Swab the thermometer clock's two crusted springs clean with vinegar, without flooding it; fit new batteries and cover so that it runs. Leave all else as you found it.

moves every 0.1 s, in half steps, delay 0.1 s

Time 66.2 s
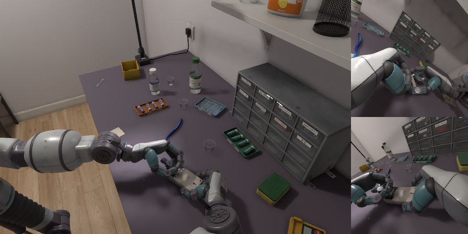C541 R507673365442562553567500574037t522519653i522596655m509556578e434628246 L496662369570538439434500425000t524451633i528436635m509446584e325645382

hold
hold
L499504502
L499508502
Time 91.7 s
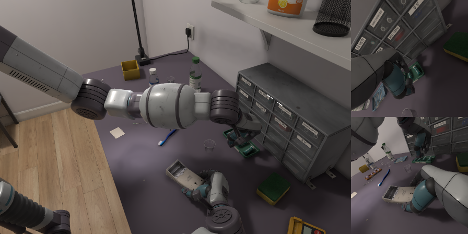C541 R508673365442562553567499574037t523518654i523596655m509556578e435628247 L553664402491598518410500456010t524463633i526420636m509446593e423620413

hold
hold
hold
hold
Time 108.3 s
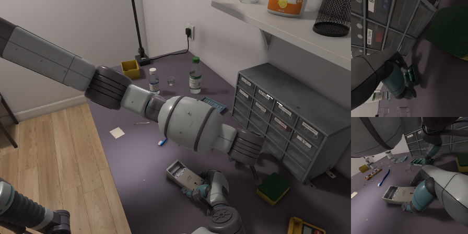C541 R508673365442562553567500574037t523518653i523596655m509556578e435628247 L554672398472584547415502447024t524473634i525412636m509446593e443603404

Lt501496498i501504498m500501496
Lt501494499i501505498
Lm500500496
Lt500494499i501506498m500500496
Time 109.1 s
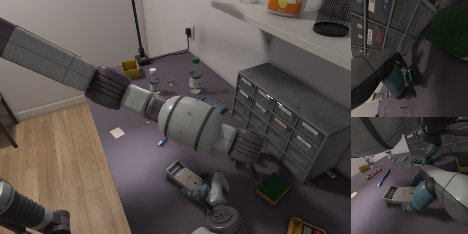C541 R508673365442562553567500574037t523518653i523596655m509556578e435628247 L554672398472584547415502447024t524473634i525411635m509446584e443603404

L502480501e510484521
L500470500500502500500m500500496e507486526
L490462493498512499500
L474458488497524498500m500499498
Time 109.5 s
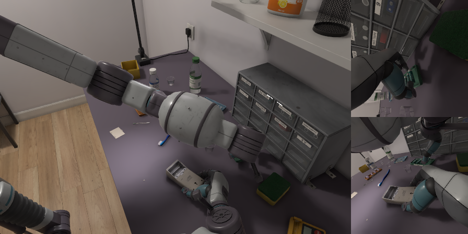C541 R508673365442562553567500574037t523518653i523596655m509556578e435628247 L554667397473584547415502448024t524473634i525411635m509446580e443602411

L458464484498538496500
L447472482496550495500
L444480480495556497500
L445482481495556497500
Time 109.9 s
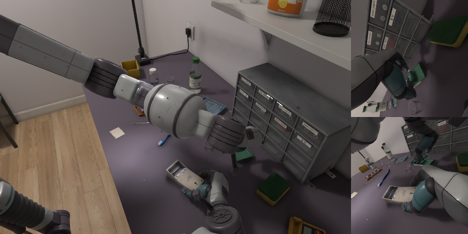C541 R508673365442562553567500574037t523518653i523596655m509556578e435628247 L546660394491585551403505475024t524473634i525411635m509445579e430608431

L446486484495554497500
L445492486492554497500
L446494488492556497500
L448496492492556497500
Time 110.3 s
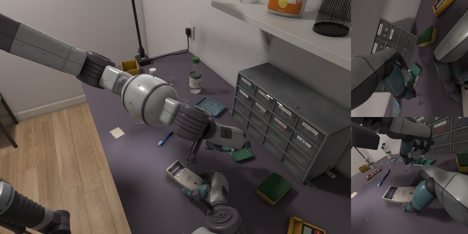C541 R508673365442562553567500574037t523518653i523596655m509556578e435628247 L535657390514587548401507515024t524473634i525411635m509445579e416608450

L449498493491556499500
L451500492491556499500
L452498493491556499500
L455498492490556501500e467442576
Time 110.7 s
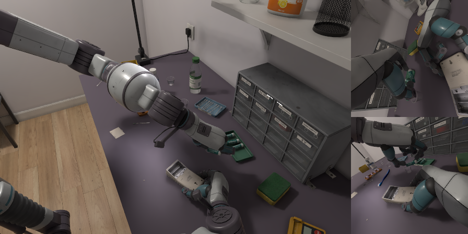C541 R508673365442562553567500574037t523518653i523596655m509556578e435628247 L525657388532588535415510552024t524473634i525411635m509445579e405602466

L459498493489556502500e482428572
L462500492491556503500e495418566
L462500492491556503500
L464498493490554505500
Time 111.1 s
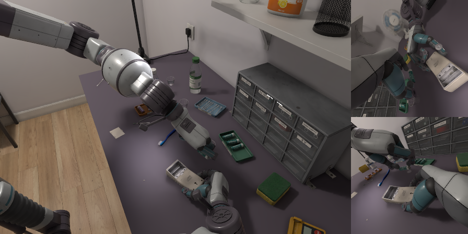C541 R508673365442562553567500574037t523518653i523596655m509556578e435628247 L517656385542589516442513580024t524473634i525411635m509445579e403587479

L472498496491544503500
L482498498493534503500
L483502496495530504500
L487498498495528504500e545418508
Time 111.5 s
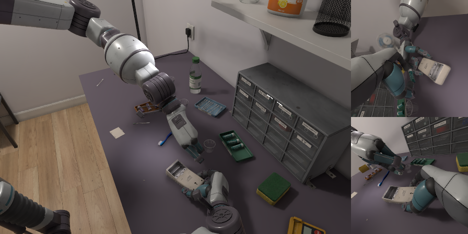C541 R508673365442562553567500574037t523518653i523596655m509556578e435628247 L511656382543590499468516593024t524473634i525411635m509445579e410568485

L487500501497526505500e529446503
L487502498497524505500
L489498495496526502500
L487500494496526502500
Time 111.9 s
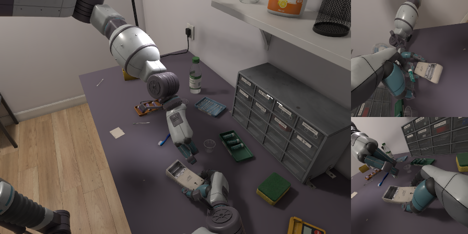C541 R508673365442562553567500574037t523518653i523596655m509556578e435628247 L507656382540591490485517597024t524473634i525411635m509445579e412564485

L480502494496534502500e475564491
L476504494497544505500e483564482
L469508492496552507500e502550475
L473504490496556507500e522528469
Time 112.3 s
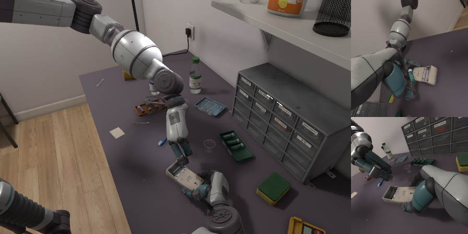C541 R508673365442562553567500574037t523518653i523596655m509556578e435628247 L502657380533592478511520597024t524473634i525411635m509445579e409575483

L472508489496556507500e535520465
L472508489496556507500e544514462
L475514491498550506500
L481522492498540506500
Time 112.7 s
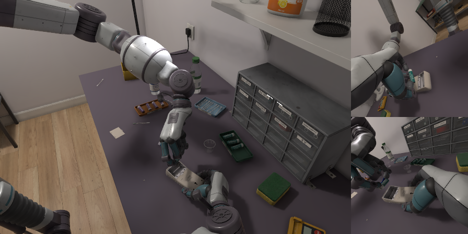C541 R508673365442562553567500574037t523518653i523596655m509556578e435628247 L495658377518591464548524585024t524473634i525411635m509445579e416579476

L489528495501526506500
L494532498
L500524500
hold
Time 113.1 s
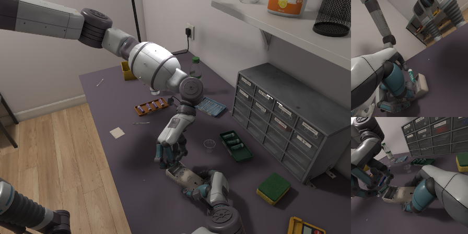C541 R508673365442562553567500574037t523518653i523596655m509556578e435628247 L492663376510592461559526576024t524473634i525411635m509445579e419582471

hold
hold
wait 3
L502508501
L504514501
